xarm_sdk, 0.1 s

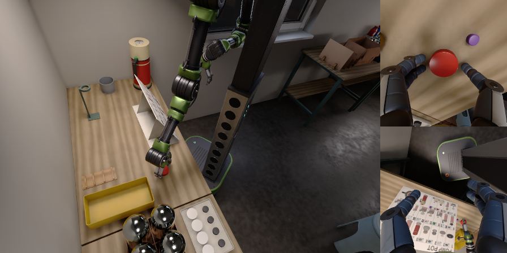R 163 -45 297, 0 0 -100, -100 9 0, 92, tips 0 -55 146, 12 54 147, -12 54 147. L 66 486 21, 0 0 -100, 8 -100 0, 69, tips 0 44 145, 12 -42 147, -12 -43 146. Base. Camera -263 962 1041, 27 -61 -74, -85 -51 11
right.set_servo_cartesian([162.8, -45.0, 297.3, -179.8, -0.1, -95.0])
right.set_gripper_position(618)
right.move_thumb(0.0, -55.2, 145.6)
right.move_index(11.5, 53.6, 146.7)
right.move_middle(-11.5, 53.6, 146.7)
left.set_servo_cartesian([65.6, 485.9, 20.5, 179.8, 0.0, 4.4])
left.set_gripper_position(465)
left.move_thumb(0.0, 43.6, 145.5)
left.move_index(11.5, -42.3, 146.7)
left.move_middle(-11.5, -42.6, 146.4)
base.move(0.0, 0.0, 0.0)

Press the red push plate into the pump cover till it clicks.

right.set_servo_cartesian([162.8, -44.8, 297.3, -179.9, 0.0, -95.0])
right.set_gripper_position(620)
right.move_thumb(0.0, -55.4, 145.5)
right.move_index(11.5, 53.6, 146.4)
right.move_middle(-11.5, 53.9, 146.7)
left.set_servo_cartesian([65.8, 485.5, 20.5, 179.8, 0.0, 4.4])
left.set_gripper_position(431)
left.move_thumb(0.0, 38.6, 145.5)
left.move_index(11.5, -37.3, 146.7)
left.move_middle(-11.5, -37.6, 146.4)
base.move(-0.1, 0.0, 0.0)
